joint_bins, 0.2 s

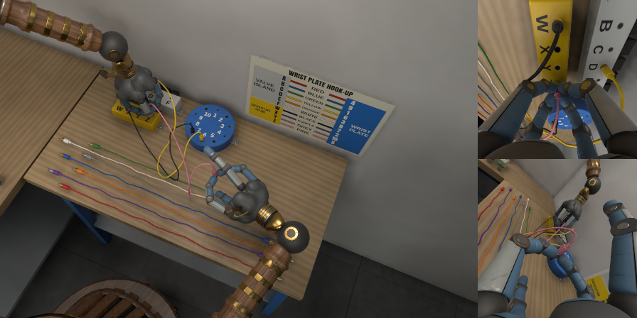R joints 74 11 -68 99 89 -88 13, 595 -78 191, 13 98 -18, 99 -13 0, 7, tips 0 -13 162, 115 0 177, 0 14 163, -116 0 177. L joints 48 89 -125 92 96 -43 -83, 693 273 81, 6 -23 -97, 54 83 -16, 8, tips 0 15 178, 14 0 178, 0 -12 178, -13 0 178. Torso joints 510. Base. Camera 214 -379 1243, 39 23 -89, 59 -81 5

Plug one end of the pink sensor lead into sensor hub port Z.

127 129 128 130 129 128 130 0 128 128 128 128 128 128 128 128 128 128 128 128 128 128 128 128 129 128 127 0 128 128 128 128 128 128 128 128 128 128 128 128 124 128 128 128
